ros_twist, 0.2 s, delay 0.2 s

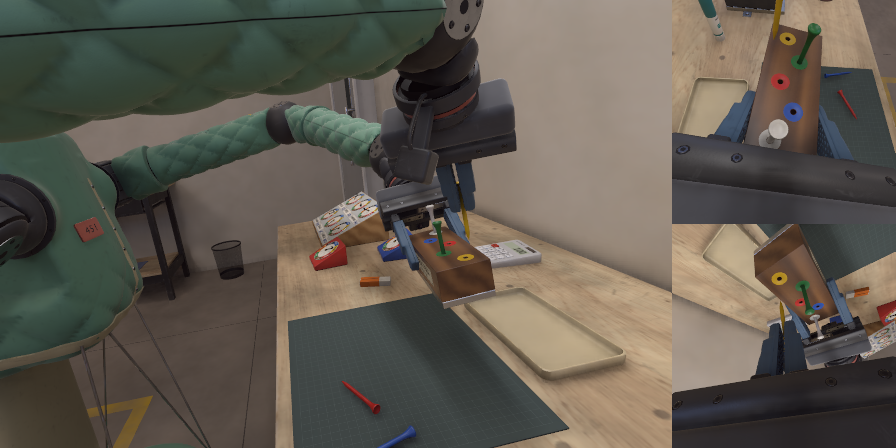R 771 -499 1071, 36 47 -81, -87 47 -12, 4. L 770 -430 983, -2 -81 -58, -99 11 -12, 60. Camera 585 -874 1163, 11 96 -25, 98 -15 -13

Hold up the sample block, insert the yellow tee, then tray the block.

right_twist: {linear: {x: -0.015, y: -0.019, z: -0.009}, angular: {x: 0.00, y: 0.00, z: -0.02}}
right_gripper: {position: 0.000}
left_twist: {linear: {x: -0.001, y: -0.001, z: 0.000}, angular: {x: 0.00, y: 0.00, z: 0.00}}
left_gripper: {position: 0.050}
